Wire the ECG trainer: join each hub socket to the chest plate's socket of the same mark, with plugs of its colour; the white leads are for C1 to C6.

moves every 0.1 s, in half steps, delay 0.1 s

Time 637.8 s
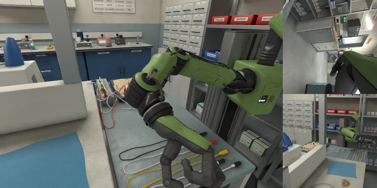C526 R527569285492566425596485477011t517528606i517566608m507543574r490540566e532536393

B500500562
R498498501 B500500555
B500500548
B500500540
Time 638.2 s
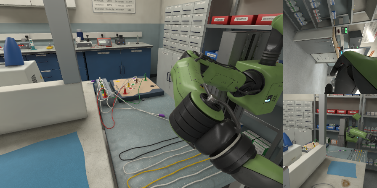C526 R555569266505566425599485494011t517528606i517566608m507543574r490540566e543536372

R499500503 B500500531
B500500522
R498500501 B500500512
R496500501 B498500504
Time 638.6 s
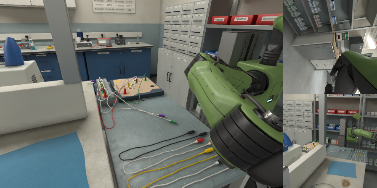C526 R570569258512566426599485503011t517528606i517566608m507543574r490540566e549536362

B489500500
R499498503 B475500500
B460500500
B449500500
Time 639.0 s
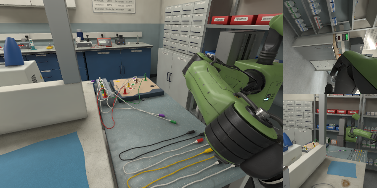C526 R568570264512566426599485503011t517528606i517566608m507543574r490540566e548536366

B442500500
B438500500
B439500500
B444500500
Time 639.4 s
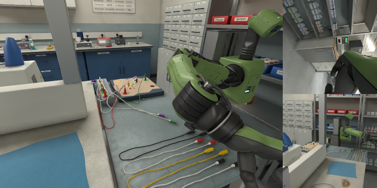C526 R559569287512566426599485503011t517528606i517566608m507543574r490540566e540536387

B453500500
B464500500
B479500500
B493500499
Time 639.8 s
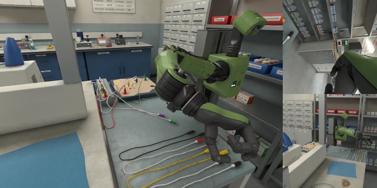C526 R552569305512566426599485503011t517528606i517566608m507543574r490540566e532536406

B500500493
B501500483
B500500470
R495496504 B500500460
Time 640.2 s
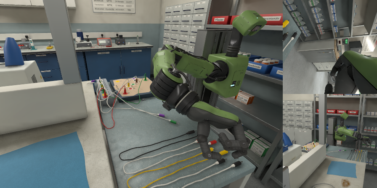C526 R547569307510566426599485500011t517528606i517566608m507543574r490540566e530536410

B500500451
B500500444
R500500500 B500500435
R499500503 B500500429
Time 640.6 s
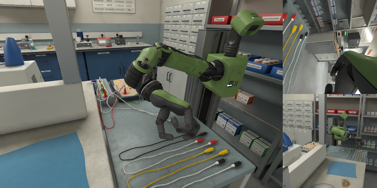C526 R521569322498566425598485485011t517528606i517566608m507543574r490540566e521536425

R499500503 B500500425
B500500421
R500498500 B500500418
B500500417
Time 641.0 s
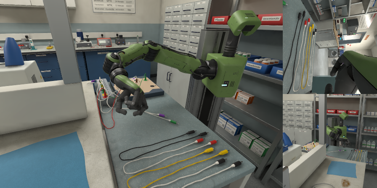C526 R487569351482566427592485464011t517528606i517566608m507543574r490540566e511536450

B500500418
B500500420
B500500423
B500500427
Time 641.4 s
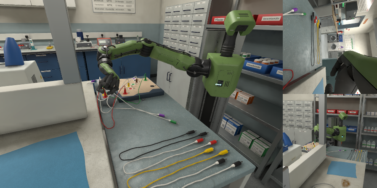C526 R460569389465566433581485443011t517528606i517566608m507543574r490540566e506536480

B500500433
B500500440
R501500497 B500500448
B500500458
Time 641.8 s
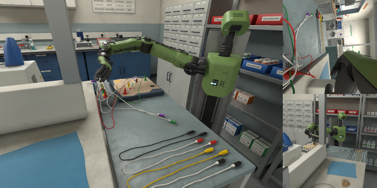C526 R445569424453566441568485429011t517528606i517566608m507543574r490540566e508536505

R501500497 B500500468
R501500497 B500500478
R501500496 B500500489
R503500495
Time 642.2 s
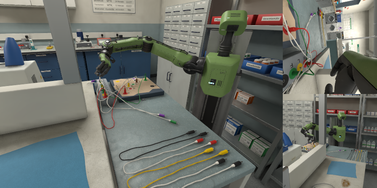C526 R441569440448566445562485423011t517528606i517566608m507543574r490540566e511536517

hold
hold
hold
R497500505
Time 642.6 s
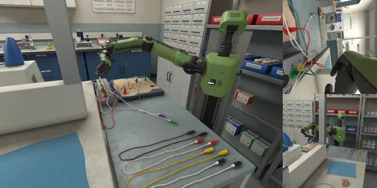C526 R441569439448566445562485423011t517528606i517566608m507543574r490540566e511536518

R484506528501502497500
R471514558503504495500
R458520579504506494500
R455524586507510496500
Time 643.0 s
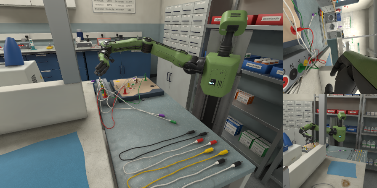C526 R437571447449568447560484422011t517528606i517566608m507543574r490540566e510538518

R453526589510514497500
R455526588510516499500
R455528586511518501500
R455532586511520503500
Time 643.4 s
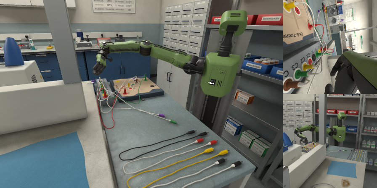C526 R427577467445571456552488415011t517528606i517566608m507543574r490540566e509543517

R455536582513522506500
R459540574513522506500
R470542556510516505500
R480538536506510504500
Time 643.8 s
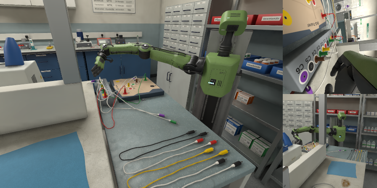C526 R418585484437572471539497408011t517528606i517566608m507543574r490540566e507548517

R490524516503506503500
hold
hold
hold
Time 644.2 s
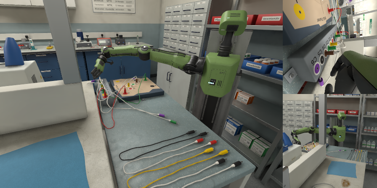C526 R416589487435572474536499407011t517528606i517566608m507543574r490540566e507551518

R495512497504504499500
R491524497506508498500
R490528495508508498500
R491526497506508500500
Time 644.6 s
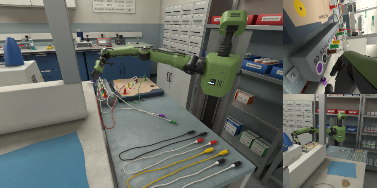C526 R415592487435573479533501405011t517528606i517566608m507543574r490540566e507551518

R491522497505506503500
R493516498501504504500
R496508499
hold
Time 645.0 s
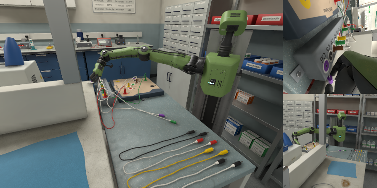C526 R413597487433573483529504404011t517528606i517566608m507543574r490540566e506552517

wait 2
Rt500505500i500495500
hold
Ri501495500
Ri501495500
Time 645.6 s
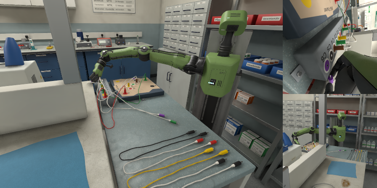C526 R413597487433573483529504404006t517531606i518562608m507543574r490540566e506552518

Rt500501500i500495500
Ri500497500
Rt501503498i501496497m500500499r500501499
Rt502508495i502492494m500500497r500500497
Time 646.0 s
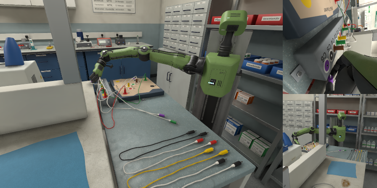C526 R413597487433573483529504404003t517533607i518558609m507543574r490540566e506552518

Rt502512493i503488492
Rt501511495m500500497r500500497
Rt501512495i501487493m500500497r500500497
Rm500500497
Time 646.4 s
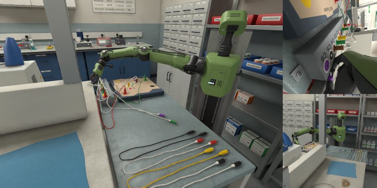C526 R413596487433572483529504404000t518535604i524557607m507543571r490540562e506552517

R503500501500500500500m500500497r500501497
R500500500t502513493m500500497
Rm500500497r500501497
hold
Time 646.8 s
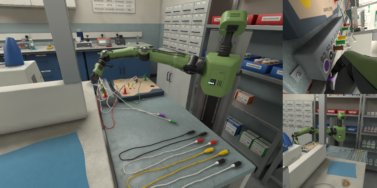C526 R413597487433573483529504404001t518535606i518557608m507543567r490541559e506552517

Rm500501498r500501498
hold
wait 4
R501500502
hold
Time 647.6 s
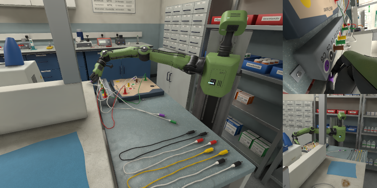C526 R413597487433573483529504404001t518535606i518557608m507544564r490542556e506552517

hold
hold
R498482494
R498464488
R502446474499494503500
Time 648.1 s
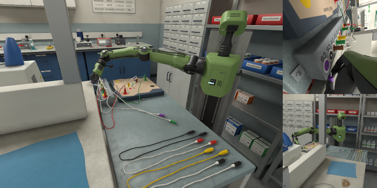C526 R413596487433573483528504404001t518535606i518557608m507544564r490542556e506552517

R510438461497488505500
R523438440497480503500
R536444423496474501500
R547454413496470501500t501512494i503486491m500501499r500501499
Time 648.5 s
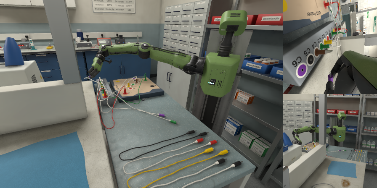C526 R415584478433571477536504407001t518535606i518557608m507544564r490542556e507546514

R555462411496468501500
R561470411496468501500
R563476410494470502500
R565480409495472504500
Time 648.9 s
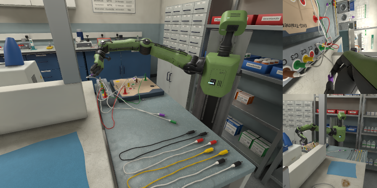C526 R426576459440570461556502417001t517535606i519557608m507545563r490543555e508539512

R566484411497474505500
R564486418501478508500
R557490429501482508500
R534494457
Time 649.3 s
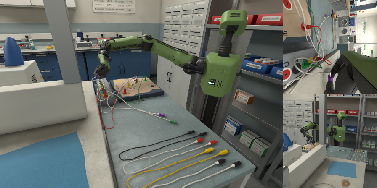C526 R439572440445567450570504428001t517535606i519557608m507545563r490543555e511532511

hold
R503500501
R501500502
hold
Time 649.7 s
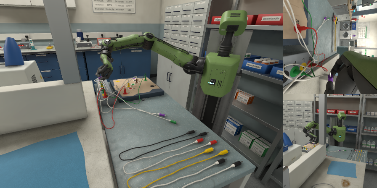C526 R443571434446566448573505431001t517535606i519557608m507545563r490543555e511530511

B500500495
B500500484
B500500468
R499500504 B500500452
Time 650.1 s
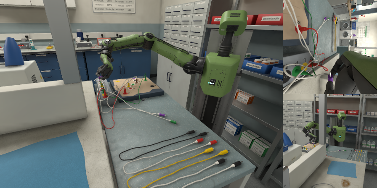C526 R443571437445566449571505430001t517535606i519557608m507545563r490543555e512530513

B500500439
R499498504 B500500432
B500500428
B500500427
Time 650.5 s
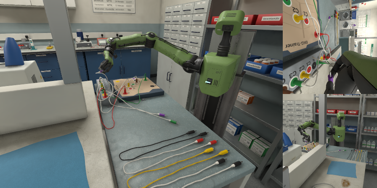C526 R437571470437566458559505419001t517535606i519557608m507545563r490543555e518531532

R500500500 B500500430
B500500438
B500500450
R501500497 B500500464
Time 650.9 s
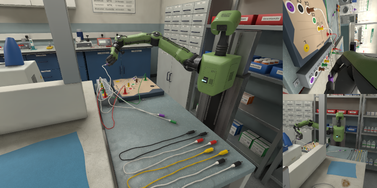C526 R439571509430566472541505409001t517535606i519557608m507545563r490543555e530531554

R501500496 B500500479
R501500496
R500500494
hold
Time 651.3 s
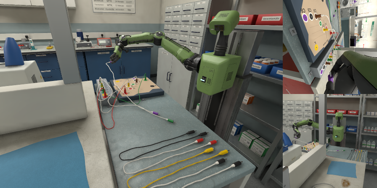C526 R441571523428566477535505406001t517535606i519557608m507545563r490543555e536531561

hold
hold
hold
hold
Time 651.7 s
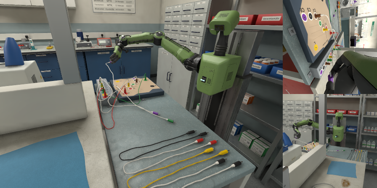C526 R441571522428566477535505406001t517535606i519557608m507545563r490543555e536531561

R522510478497488499500
R545522456493478498500
R560530440491470497500
R566536437491468499500
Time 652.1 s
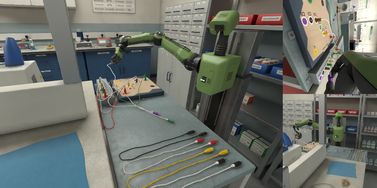C526 R445573518431566470542503409001t517535606i519557608m507545563r490543555e536531563

R566540438492470501500
R561540442490472503500
R555540448490476503500
R549540457491480505500
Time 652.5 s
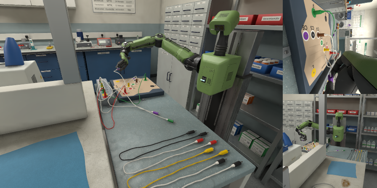C526 R459581504439563452560498420001t517535606i519557608m507545563r490543555e538536567

R541540464494484506500
R532540470494488506500
R524540477496492506500
R518536484497494505500
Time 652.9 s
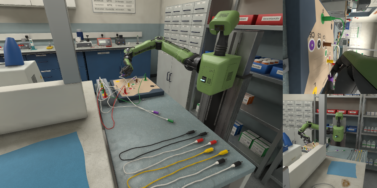C526 R467590495443557442570496428001t517535606i519557608m507545563r490543555e538541570

R510530491499498504500
R505524496
hold
hold
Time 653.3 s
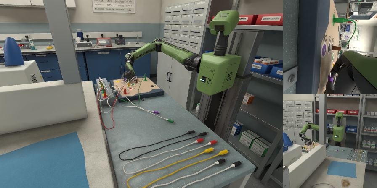C526 R470596493442555440571498430001t517535606i519557608m507545563r490543555e538545571

hold
Rt501509496i502489493
R500500500t501503499i501496498
Rt500499500i500501500
